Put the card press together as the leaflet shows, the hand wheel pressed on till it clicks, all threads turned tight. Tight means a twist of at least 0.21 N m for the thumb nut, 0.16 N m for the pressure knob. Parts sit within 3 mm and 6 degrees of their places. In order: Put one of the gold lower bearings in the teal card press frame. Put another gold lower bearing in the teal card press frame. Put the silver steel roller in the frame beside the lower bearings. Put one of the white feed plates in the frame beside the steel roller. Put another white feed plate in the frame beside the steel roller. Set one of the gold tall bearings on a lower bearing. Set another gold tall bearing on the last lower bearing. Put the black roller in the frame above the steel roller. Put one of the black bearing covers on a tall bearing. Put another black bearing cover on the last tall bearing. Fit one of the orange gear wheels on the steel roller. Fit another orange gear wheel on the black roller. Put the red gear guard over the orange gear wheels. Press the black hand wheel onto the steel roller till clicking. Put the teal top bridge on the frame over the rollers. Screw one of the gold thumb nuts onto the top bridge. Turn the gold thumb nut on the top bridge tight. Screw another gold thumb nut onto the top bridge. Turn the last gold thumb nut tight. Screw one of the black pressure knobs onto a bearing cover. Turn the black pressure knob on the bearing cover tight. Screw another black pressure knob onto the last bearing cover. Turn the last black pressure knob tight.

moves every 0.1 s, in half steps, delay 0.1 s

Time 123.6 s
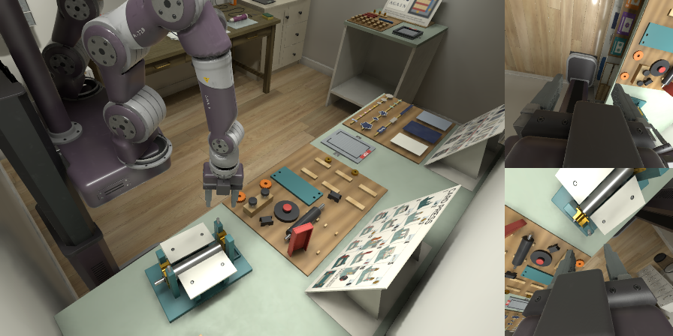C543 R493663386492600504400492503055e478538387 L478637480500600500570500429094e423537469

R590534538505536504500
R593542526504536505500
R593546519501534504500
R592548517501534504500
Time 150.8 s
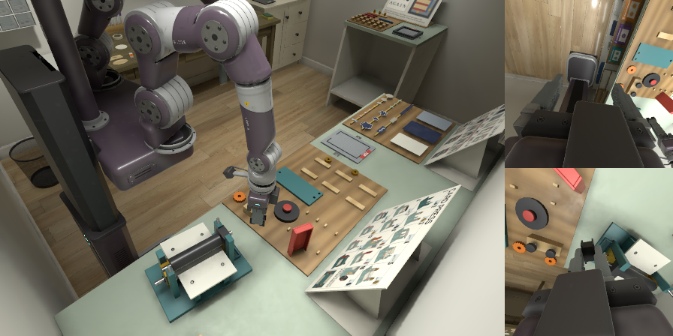C543 R511670375501600501470501404023e486545386 L490637493500600500570500429094e436537482

R436448442500542503500
R417466456500542503500e453464482 Le500502500
R402482470500540503500e461470476 Le499504498
R396494482498538504500e462478475 Le499504498
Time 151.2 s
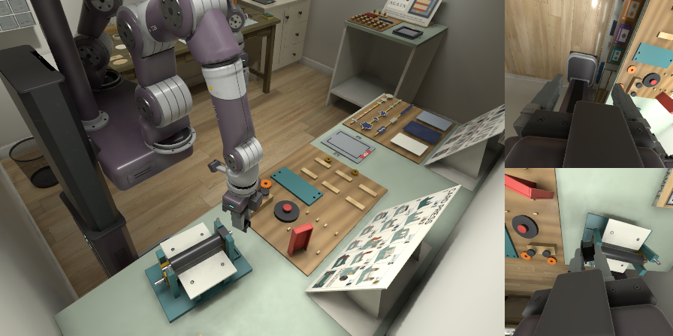C543 R496660363502600501443502418023e474537382 L490636493500600500570500429094e436538482

R393500486498536504500e460484472 Le499504498
R399500487500534503500
R413500489500530503500
R434500494500522503500
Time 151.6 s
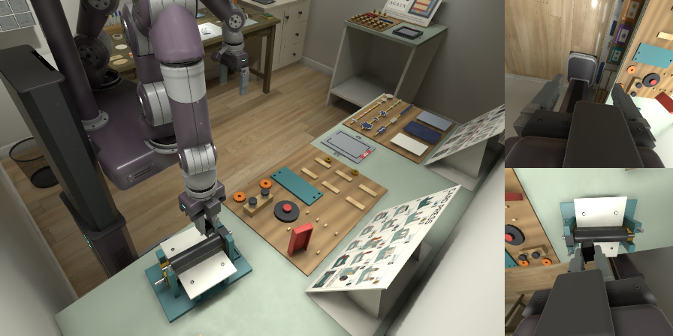C543 R472660359502600501422502438023e464535377 L490636493500600500570500429094e436538482

R463500497500512503500
hold
hold
R498498501
